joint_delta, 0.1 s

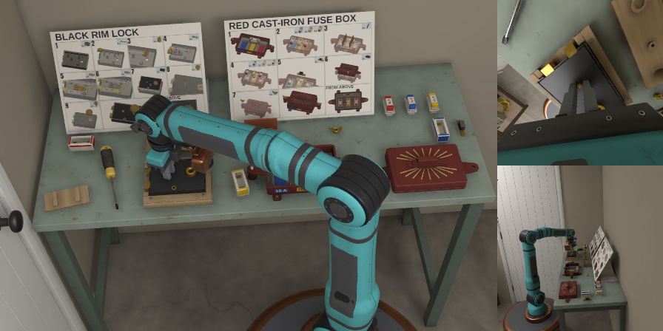R joints -73 -2 107 0 74 166, 232 543 59, 0 0 -100, 100 -5 0, 13. Camera -770 -70 1521, 58 22 -78, 31 -95 -4

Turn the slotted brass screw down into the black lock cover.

R499500500501501517517
